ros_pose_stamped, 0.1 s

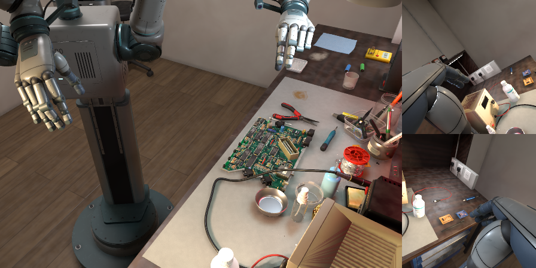R 507 102 318, 6 37 -93, 100 -2 6, 93, tips 15 -10 122, 21 103 119, 4 105 123, -13 105 119, -28 101 98. L 372 540 312, 52 -18 -84, -82 17 -55, 93, tips 15 10 122, 24 -103 119, 6 -105 123, -9 -32 79, -18 -32 71. Camera 1054 306 694, -76 6 -65, 7 100 0
right_pose: {position: {x: 0.5069, y: 0.1022, z: 0.3175}, orientation: {x: -0.697, y: -0.692, z: -0.154, w: 0.109}}
right_gripper: {position: 0.0931}
right_thumb: {thumb_x: 0.0148, thumb_y: -0.0097, thumb_z: 0.1220}
right_index: {index_x: 0.0213, index_y: 0.1034, index_z: 0.1191}
right_middle: {middle_x: 0.0039, middle_y: 0.1051, middle_z: 0.1229}
right_ring: {ring_x: -0.0126, ring_y: 0.1054, ring_z: 0.1195}
right_little: {little_x: -0.0284, little_y: 0.1015, little_z: 0.0984}
left_pose: {position: {x: 0.3723, y: 0.5398, z: 0.3119}, orientation: {x: -0.596, y: 0.750, z: -0.241, w: 0.155}}
left_gripper: {position: 0.0931}
left_thumb: {thumb_x: 0.0150, thumb_y: 0.0101, thumb_z: 0.1219}
left_index: {index_x: 0.0240, index_y: -0.1033, index_z: 0.1191}
left_middle: {middle_x: 0.0059, middle_y: -0.1049, middle_z: 0.1229}
left_ring: {ring_x: -0.0088, ring_y: -0.0317, ring_z: 0.0787}
left_little: {little_x: -0.0183, little_y: -0.0325, little_z: 0.0708}

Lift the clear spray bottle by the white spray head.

right_pose: {position: {x: 0.5067, y: 0.1021, z: 0.3174}, orientation: {x: -0.697, y: -0.692, z: -0.154, w: 0.109}}
left_pose: {position: {x: 0.4156, y: 0.5385, z: 0.3066}, orientation: {x: -0.564, y: 0.712, z: -0.345, w: 0.238}}
left_thumb: {thumb_x: 0.0150, thumb_y: 0.0098, thumb_z: 0.1220}
left_index: {index_x: 0.0237, index_y: -0.1034, index_z: 0.1191}
left_middle: {middle_x: 0.0055, middle_y: -0.1049, middle_z: 0.1229}
left_ring: {ring_x: -0.0088, ring_y: -0.0316, ring_z: 0.0786}
left_little: {little_x: -0.0181, little_y: -0.0325, little_z: 0.0715}
